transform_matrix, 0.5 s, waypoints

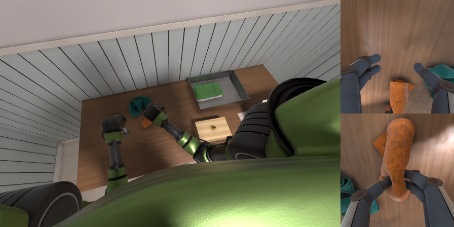R 457 -14 75, 0 0 -100, -100 0 0, 9, tips 0 -14 144, 12 13 146, -12 13 146. L 437 185 97, 0 0 -100, 100 3 0, 63, tips 0 41 146, 12 -39 147, -12 -40 147. Base. Camera 91 -18 875, 41 -13 -90, -31 -95 0
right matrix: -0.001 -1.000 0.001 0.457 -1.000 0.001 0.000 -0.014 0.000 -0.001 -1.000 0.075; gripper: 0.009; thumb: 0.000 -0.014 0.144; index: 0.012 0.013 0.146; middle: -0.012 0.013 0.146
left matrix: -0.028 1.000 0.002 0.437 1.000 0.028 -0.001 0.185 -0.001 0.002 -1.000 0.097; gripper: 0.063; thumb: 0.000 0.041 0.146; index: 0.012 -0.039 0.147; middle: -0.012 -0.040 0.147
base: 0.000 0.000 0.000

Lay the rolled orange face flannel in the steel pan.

right matrix: -0.001 -1.000 0.002 0.446 -1.000 0.001 0.000 -0.014 0.000 -0.002 -1.000 0.047; gripper: 0.000; thumb: 0.000 -0.008 0.142; index: 0.012 0.009 0.144; middle: -0.012 0.009 0.144
left matrix: -0.019 1.000 0.000 0.446 1.000 0.019 -0.001 0.182 -0.001 0.000 -1.000 0.093; gripper: 0.065; thumb: 0.000 0.042 0.146; index: 0.012 -0.040 0.147; middle: -0.012 -0.041 0.147
